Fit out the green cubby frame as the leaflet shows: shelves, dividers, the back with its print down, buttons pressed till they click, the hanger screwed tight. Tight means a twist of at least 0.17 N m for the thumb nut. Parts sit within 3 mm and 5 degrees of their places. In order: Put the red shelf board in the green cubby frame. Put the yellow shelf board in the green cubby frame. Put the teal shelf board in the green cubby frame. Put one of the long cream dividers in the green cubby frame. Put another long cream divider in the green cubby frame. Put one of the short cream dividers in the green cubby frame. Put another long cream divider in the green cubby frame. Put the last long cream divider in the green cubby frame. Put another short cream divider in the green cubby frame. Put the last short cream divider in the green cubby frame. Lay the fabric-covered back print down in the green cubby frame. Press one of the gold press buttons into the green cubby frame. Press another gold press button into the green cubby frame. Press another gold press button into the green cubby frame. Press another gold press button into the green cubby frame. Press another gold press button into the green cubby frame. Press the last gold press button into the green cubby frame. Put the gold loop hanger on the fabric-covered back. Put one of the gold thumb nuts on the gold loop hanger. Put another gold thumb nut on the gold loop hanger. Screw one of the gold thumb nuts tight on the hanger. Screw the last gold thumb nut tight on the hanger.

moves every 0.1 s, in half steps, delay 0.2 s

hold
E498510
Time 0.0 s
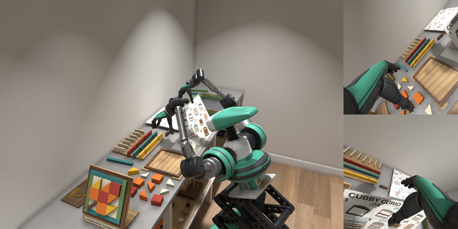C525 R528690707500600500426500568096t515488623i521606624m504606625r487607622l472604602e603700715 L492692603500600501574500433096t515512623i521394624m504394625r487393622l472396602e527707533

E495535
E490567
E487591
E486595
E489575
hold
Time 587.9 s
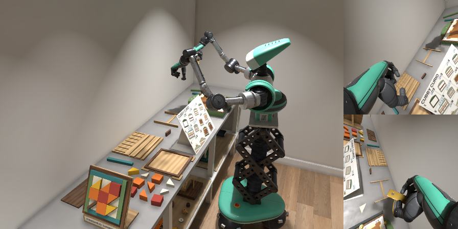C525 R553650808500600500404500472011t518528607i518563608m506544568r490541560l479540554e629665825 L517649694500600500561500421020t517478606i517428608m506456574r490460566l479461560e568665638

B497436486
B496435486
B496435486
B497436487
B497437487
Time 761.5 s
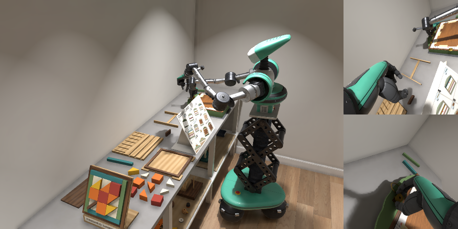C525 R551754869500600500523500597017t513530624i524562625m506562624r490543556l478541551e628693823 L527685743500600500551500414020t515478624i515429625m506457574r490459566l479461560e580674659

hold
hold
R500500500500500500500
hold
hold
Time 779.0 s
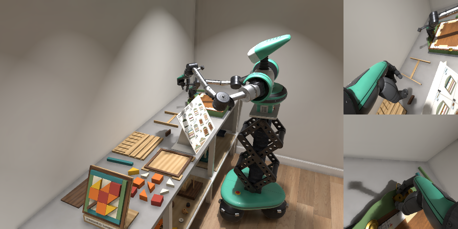C525 R551754869500600500483500598018t514530624i523562625m507563625r490541557l479541552e643706835 L528685743500600500551500414020t515478624i515429625m506457574r490459566l479461560e580674659

R499498503501552497500t503508498i500498499m500498499r500501500
R500498500501532497500t501502500i500499500m500499500r501500500l500499500
R500498500500506500500t500499500i500501500m500501500r501499500l500499501
R501498502500476500500i500502500m500502500
R503500501500454500500t500498500i500503500
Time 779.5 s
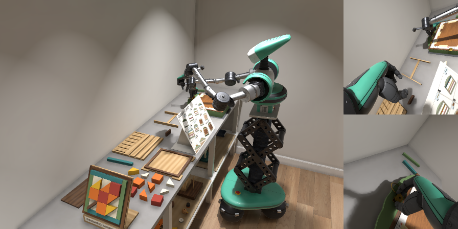C525 R551754869500600500523500597019t513529625i524562625m507563625r491542557l478541551e627693823 L527685743500600500551500414020t515478624i515429625m506457574r490459566l479461560e580674659

R504500500499444498500t500498500i500503500m500502500e563552554
R504500498499438498500t500498500m500502500
R502502499500418500500
R500502500498396501500i500501500m500501500r500500502l501500501
R504502503498384501500t501500499m500501500r499499505l501498503
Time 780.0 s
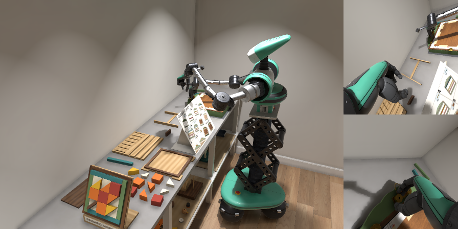C525 R551753869501600500480500598025t513526625i523566625m507566625r491541557l478541552e639704833 L528685743500600500551500414020t515478624i515429625m506457574r490459566l479461560e580674659

R503500501498382501500t501500500i500501501l501499505e566496555
R501498502499388503500t501500500
R499498503499396503500i500501500m500501501r500500502l500500503
R497498504499402503500r500500502e497472517
R497498504498404501500r500500502l500500502
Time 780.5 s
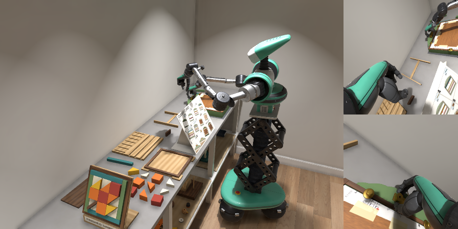C525 R551754869501600501408500539027t514525624i523567626m506567625r490540562l479539557e656706847 L528685743500600500551500414020t515478624i515429625m506457574r490459566l479461560e580674659

R497496504499414503500t500504500i500497500m500497500r500500503
R498496501497446504500t500505500i500496500m500494500
Rt500505500i500496500
Rt501502500i500500499m500499500
R500500500500508500500t501506498i500499499m500499498r500501499l500500499
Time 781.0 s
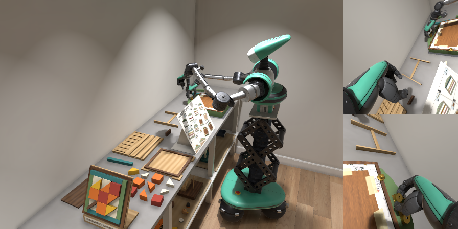C525 R550754870500600500403500474020t515528625i523565625m506564626r490540566l479539559e650700847 L527685743500600500551500414020t515478624i515429625m506457574r490459566l479461560e580674659

R500500500499540498500r500500497l500500497
R502500499499574498500i500498500m500499499
R501500497500592500500t501505499r500500497l501501498e540530505
R501500497501598502500t501506499i499497500m500498500r500500497l501501498
R498500496500602500500t502507499i499496500m500497500l501501498
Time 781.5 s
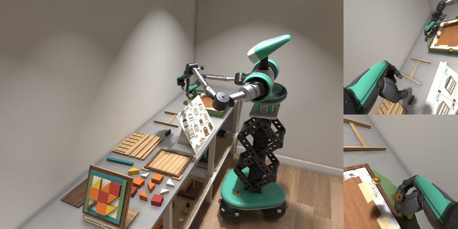C525 R551754870501600500400501507018t514530624i524564625m507563624r490540563l478539557e655702848 L527685743500600500551500414020t515478624i515429625m506457574r490459566l479461560e580674659

R498500496502608499500t503508498i499496499r500500497l500500498
R499500498502616499500t503509498i500495499m499496499l500500498
R497500499502620499500t503511497r500501497l500500498
R497498499501614497500l500501498
R497498499501592497500
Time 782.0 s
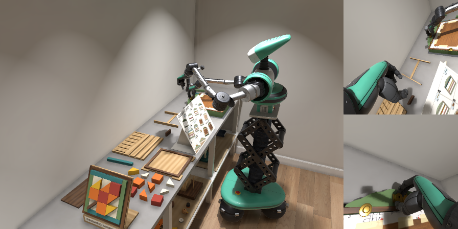C525 R551754870500600500446500584017t514530624i524563625m506561625r490540559l479540553e652707843 L528685743500600500551500414020t515478624i515429625m506457574r490459566l479461560e580674659

R498498501502572499500t504511497i499497499r500501499l500501499
R496498502502562499500
R498498501502554499500
R498496501502532499500t505511497r499501499l500500499
R498498501502512499500
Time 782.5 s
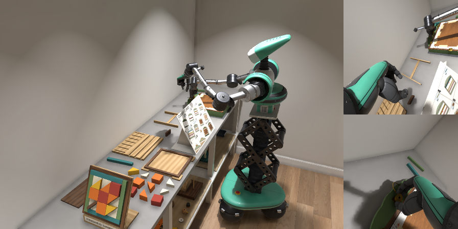C525 R551754869500600499514501599017t513530624i523562625m506561625r490541557l478542551e633699828 L528685743500600500551500414020t515478624i515429625m506457574r490459566l479461560e580674659

hold
hold
Rt505510498r500501500
R500498500500496500500t502504499i500498499m500499499
R500498500500476500500t499500500i500501500m500501500r500499500
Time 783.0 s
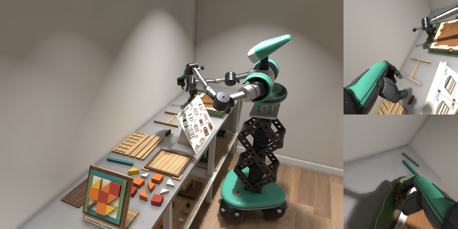C525 R551754869500600500523500597017t514530624i523563625m506561625r490542556l478542551e627693823 L528685743500600500551500414020t515478624i515429625m506457574r490459566l479461560e580674659

R501498502500454500500t500499500i500501500m500501500r500499500
R501498502500442500500t500498500i500501500m500502500e564550556
R503500501500434500500t500498500i500502500m500502500
R503502501500414500500t500498500i500503500m500503500
R503502501497394499500i500502500
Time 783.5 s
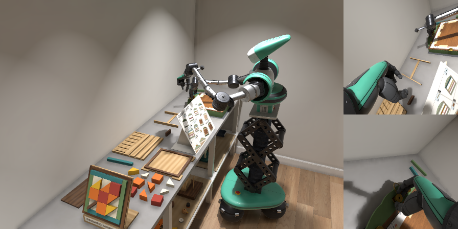C525 R551753869500600501492499600021t514528624i524565625m506563625r490542556l478542551e637702831 L527685743500600500551500414020t515478624i515429625m506457574r490459566l479461560e580674659

R501500502498384501500m500503500r500500503l501498502
R501498502498384501500t501499500r500499503l501498505e565494553
R501498502499390503500i500501500r500499507l500499504
R499498503499396503500l500499502
R497498504497400504500r500500504l500500502e494472516
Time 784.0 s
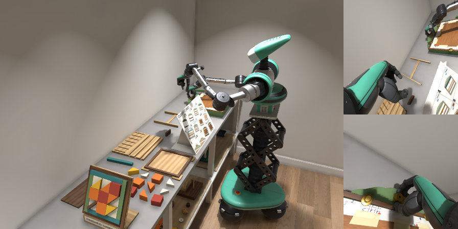C525 R551754869501600501416501554026t514526624i524567625m506567625r490541559l479540554e655707845 L528685743500600500551500414020t515478624i515429625m506457574r490459566l479461560e580674659

R497498504496404502500m501500500r500500502
R497496504499416503500t501504500i500497500m501497500r500500503l501500504
R497496499499448503500t501505500i500496500m501496500
Ri500496500
Rt500501500i500501500m500501500
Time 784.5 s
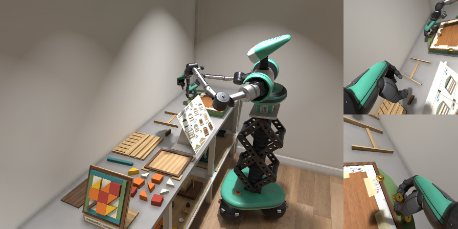C525 R550754870500600501403500476023t515528624i524566625m506566625r490541566l479539558e652700848 L527685743500600500551500414020t515478624i515429625m506457574r490459566l479461560e580674659

R500500500500512500500t500505499i500499500m499500500r500500499l500500499
R500500500500546500500r500500497l500500497
R502502499500578500500m500498500
R504500498500592500500t501506498i500497499m500498499r500500497l500500498
R501500497500596500500t502506498i499496499m500498499r500500497l501501498
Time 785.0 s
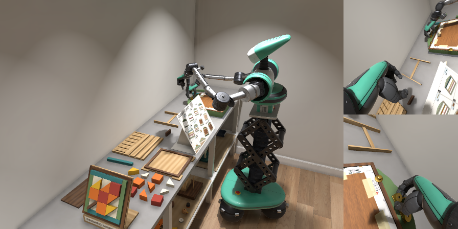C525 R551754870500600501400500493020t514530624i524565625m506564625r490541564l479539557e652701848 L527685743500600500551500414020t515478624i515429625m506457574r490459566l479461560e580674659

R499500498500602500500t502507498i499496499m500497499r500500497l501501498
R499500498500610500500t503507498i499495498r500500497l501501498
R499498498502616499500t503509498m500497499r500500497l500500498
R500498500501620497500i499495499l500500498
R499496498501612497500r500501497l500500498
